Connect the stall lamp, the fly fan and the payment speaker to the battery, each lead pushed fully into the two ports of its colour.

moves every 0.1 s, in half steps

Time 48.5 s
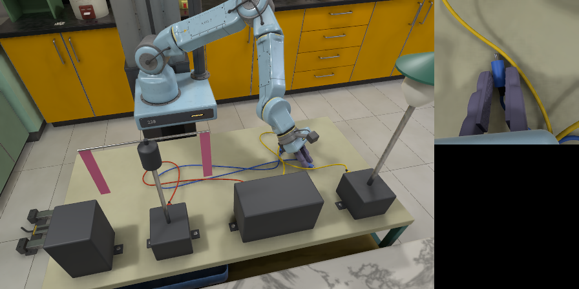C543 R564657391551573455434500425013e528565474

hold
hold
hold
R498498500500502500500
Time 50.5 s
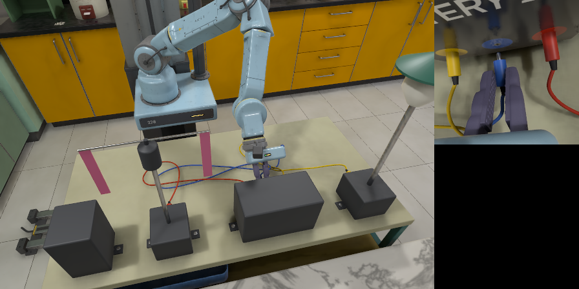C543 R525649366513573433402500480012e522558462

hold
hold
hold
R499498494
R500498490
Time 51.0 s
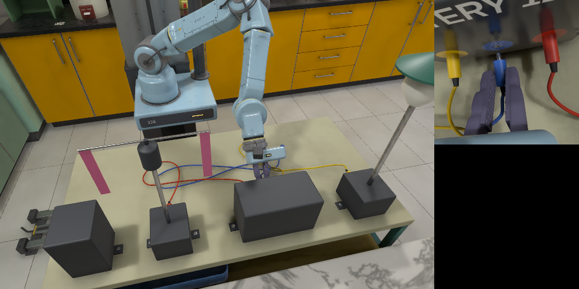C543 R525649366513573433402500480012e521558462

R501500487
R504500489
R503500487
R501500485
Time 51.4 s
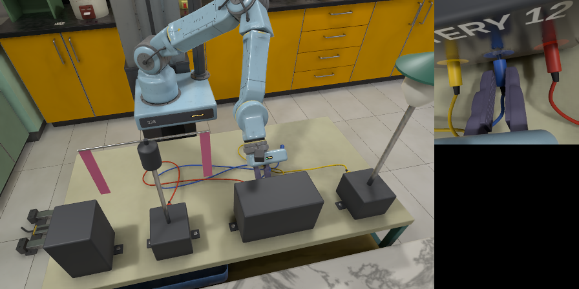C543 R526649364513574434402500480012e520558459

R502500481
R504500479
R505500474498502498500
R505500474
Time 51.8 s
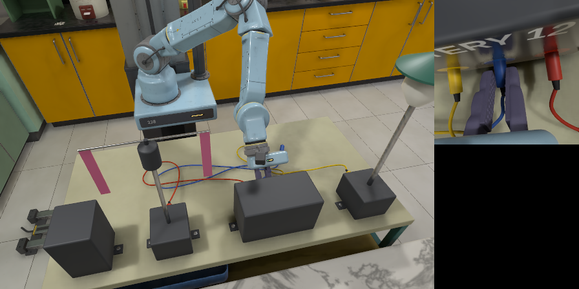C543 R526649362513574434402500480012e519557457

hold
hold
hold
R502500489
R501498494
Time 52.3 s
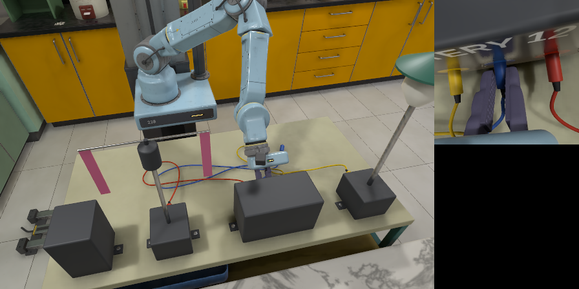C543 R526649361513574434402500480012e519557456

R500498498
R498498500
hold
hold
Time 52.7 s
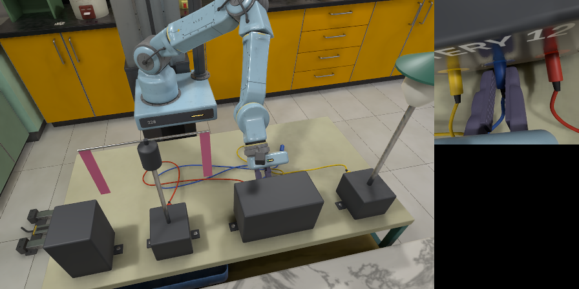C543 R526649361513573433402500480012e520558457

R498498500500500500510
R498498502500500500509
hold
hold
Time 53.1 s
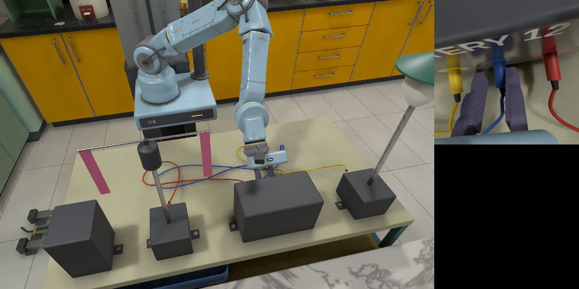C543 R526649362514573433402500480021e520557458

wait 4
R502502500
hold
hold
hold
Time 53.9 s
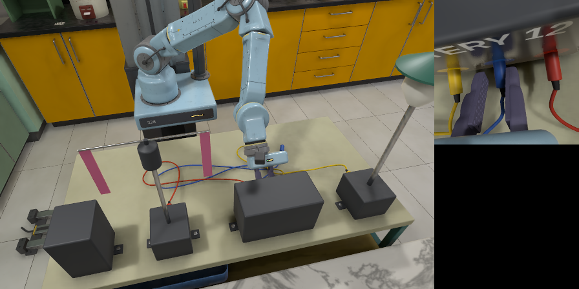C543 R526649362513573433402500481021e520558458

R497488507
R493474514
R489462527
R487456537
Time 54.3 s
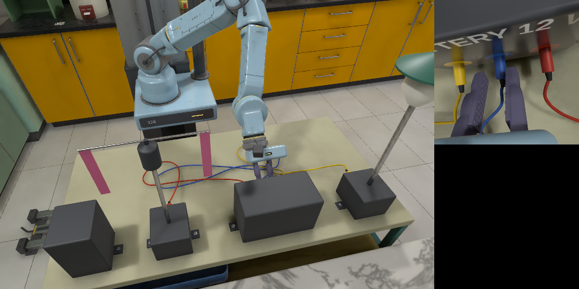C543 R525644365514573433402500480021e518553461

R489458547
R488464551
R491476543
R494484528
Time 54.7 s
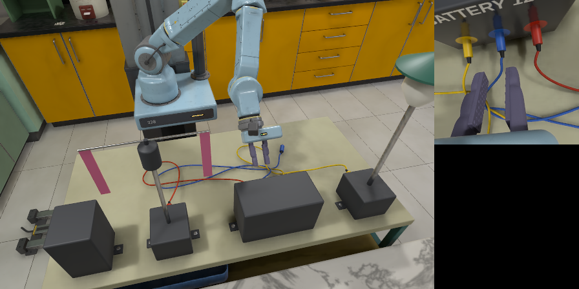C543 R523637375514573433402500480021e515545470

R497492513
hold
hold
hold
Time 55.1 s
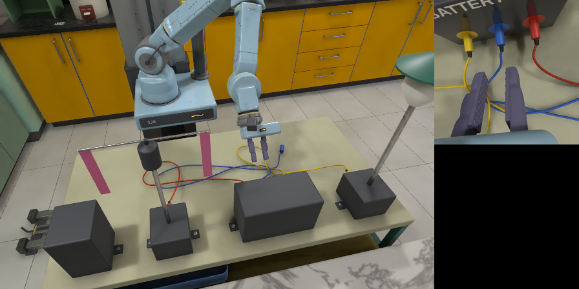C543 R522636377514573433402500480021e514544472

B500498500
B500490500
B500484500
B500487500
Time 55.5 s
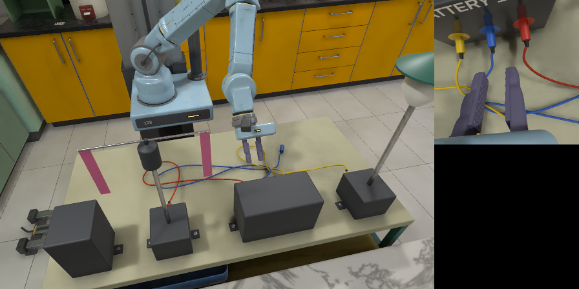C543 R517636376514573433402500480021e511544471

hold
hold
hold
hold
hold
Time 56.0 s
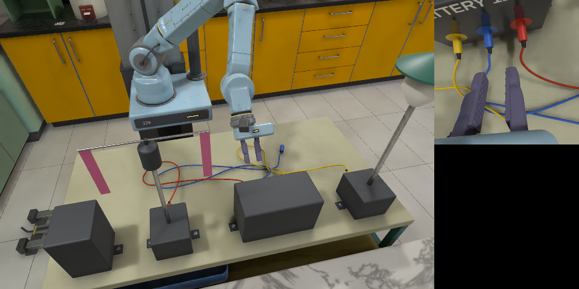C543 R517636376514573433402500480021e510544471

R505500503500494500506
R507502505500486500500
R512504508500478500500
R517504511500470498500
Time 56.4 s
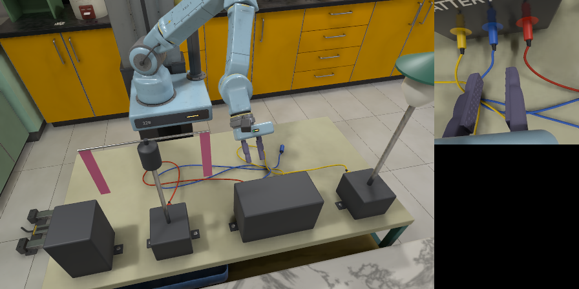C543 R519636377520573435404500471027e510544471

R519504512500466498500
R519506514500464500500
R521506514500462500500
R521506514500460498500
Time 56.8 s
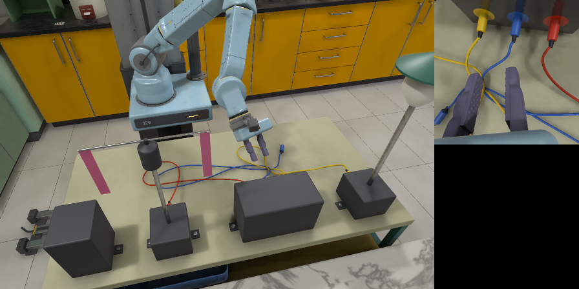C543 R523637380537573443416501446027e511545470

R519506514500462498500
R520506516500462498500
R518506517500462498500
R517506515500462500500
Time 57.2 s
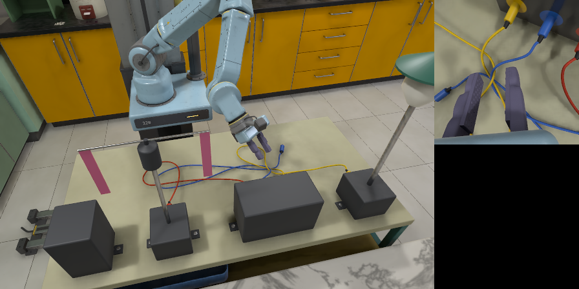C543 R528639383553572456434502425027e508545464

R517506515500464500500
R520506516500462498500
R518506517500462498500
R517506515500462500500
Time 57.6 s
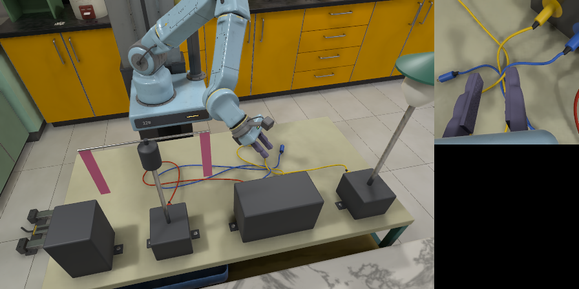C543 R532640386564572472458502409027e505544457

R518506517500462500500e492506471
R516506517500462500500
R516508517500462500500
R516506517502462498500
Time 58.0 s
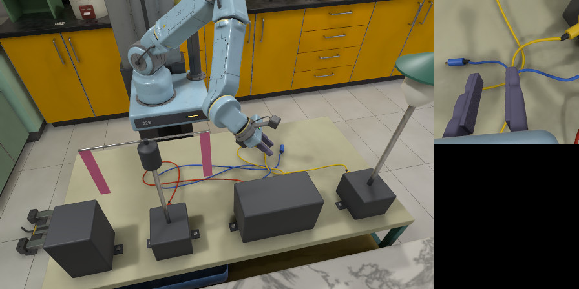C543 R535641390569571491485502401027e503545451

R516506517502462498500
R516508517500464500500
R516510517500464500500
R516510517500462500500
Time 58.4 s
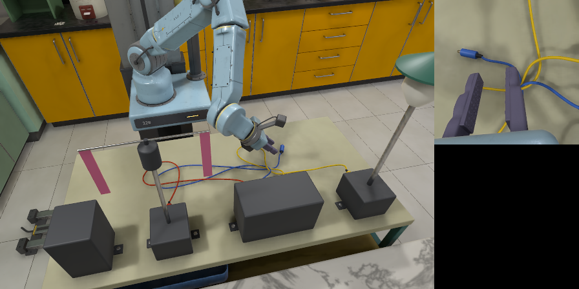C543 R539642394570571511513502401027e502547445

R514510518500462498500
R514510518500462498500
R514510518500462500500e504522479
R513510516500462500500e506524480
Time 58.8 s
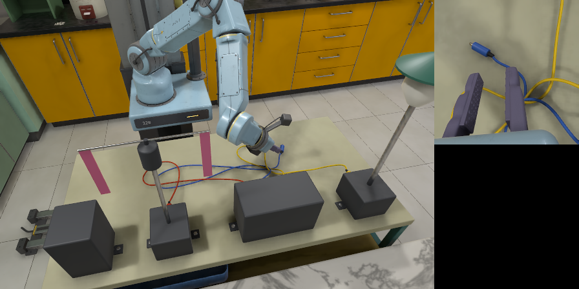C543 R542644397565570530541501409027e501551440

R514512518500462500500
R512510516500464498500
R512510516500464498500
R512510516500462500500
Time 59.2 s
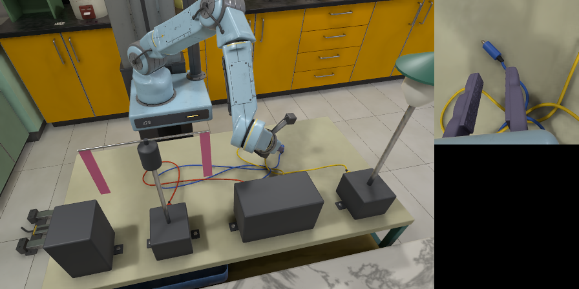C543 R545647401555569547565500424027e502556435

R511510514500464500500
R511508514500470500500
R508506511500478500500
R503506505500484500500
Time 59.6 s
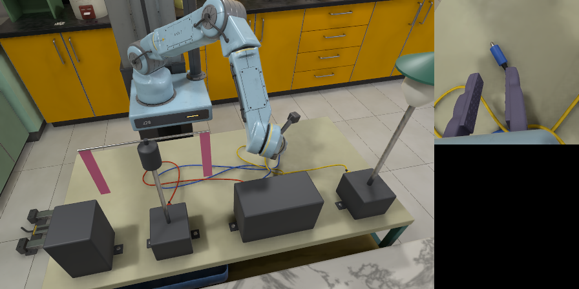C543 R547648404543569558580500441027e502560432

hold
hold
hold
hold
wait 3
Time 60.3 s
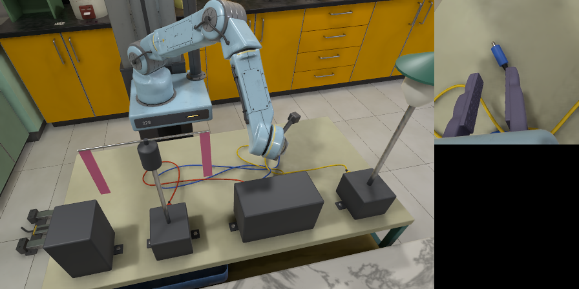C543 R547649404541569559582500443027e503561432

R508508509
R516516517500498500500
R519526523
R519530521
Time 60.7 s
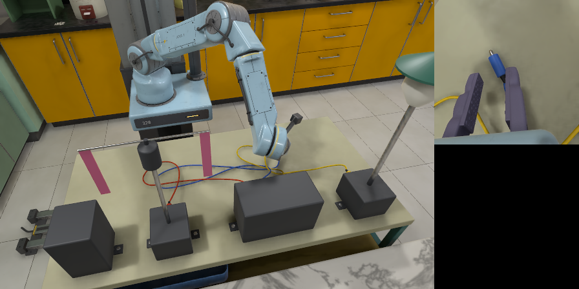C543 R550653407540569560583500444027e505563433

R514530518
R509524512
R501512506
R500504502
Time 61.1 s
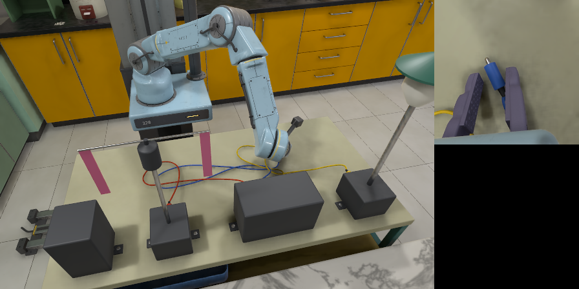C543 R552657410540569560583500444027e507565434

hold
hold
R500500500500500500473
hold
hold
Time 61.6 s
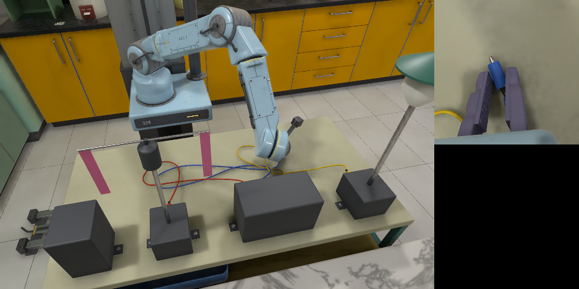C543 R552657410540569560583500444013e507566434

hold
hold
hold
R498490498500502500500
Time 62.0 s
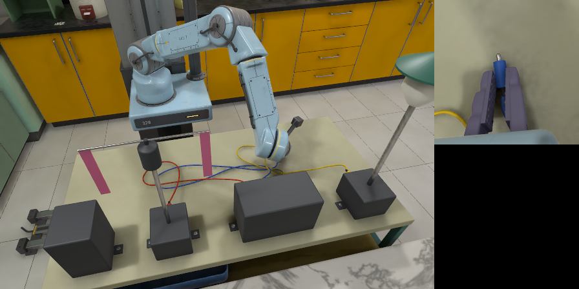C543 R552657410540569560583500444012e507566434

R493474495500506500500e496480509
R480456490500514500500e486462513
R462444483500524500500e472444514
R444450475502532498500e463442508
